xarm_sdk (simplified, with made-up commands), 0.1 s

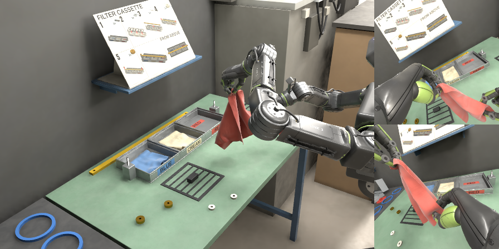R 482 -10 196, 18 82 -55, 98 -18 4, 0, tips 14 45 121, 23 56 124, 6 54 123, -10 43 56, -22 42 51. L 542 66 342, 16 -15 -98, -98 6 -17, 0, tips 16 -43 122, 24 -57 124, 5 -56 124, -10 -43 56, -22 -42 51. Base. Camera -1 1255 915, 47 -74 -48, -86 -51 -5
right.set_servo_cartesian([481.5, -10.4, 196.2, 175.4, -56.7, 83.3])
right.set_gripper_position(0)
right.move_thumb(14.5, 44.7, 121.4)
right.move_index(22.6, 55.6, 124.3)
right.move_middle(6.1, 53.9, 123.5)
right.move_ring(-9.8, 42.8, 55.7)
right.move_little(-21.8, 41.6, 51.0)
left.set_servo_cartesian([541.6, 66.4, 342.1, -170.2, -7.9, -94.8])
left.set_gripper_position(0)
left.move_thumb(15.6, -43.4, 121.9)
left.move_index(23.9, -57.0, 124.5)
left.move_middle(5.4, -55.7, 123.9)
left.move_ring(-10.1, -42.8, 56.0)
left.move_little(-21.7, -41.6, 51.1)
base.move(0.0, 0.0, 0.0)

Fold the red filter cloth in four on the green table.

right.set_servo_cartesian([480.7, -30.0, 205.1, 175.8, -52.4, 84.0])
right.move_thumb(17.7, 63.1, 112.6)
right.move_index(21.2, 45.2, 120.0)
right.move_middle(5.4, 44.7, 118.9)
right.move_ring(-10.7, 42.5, 55.8)
right.move_little(-21.4, 41.4, 51.4)
left.set_servo_cartesian([537.5, 66.5, 337.0, -171.4, -9.9, -95.6])
left.move_thumb(17.8, -64.3, 111.9)
left.move_index(21.6, -46.1, 120.1)
left.move_middle(5.2, -45.2, 118.7)
left.move_ring(-10.6, -42.5, 56.2)
left.move_little(-21.3, -41.6, 51.0)
base.move(0.2, 0.1, 0.0)
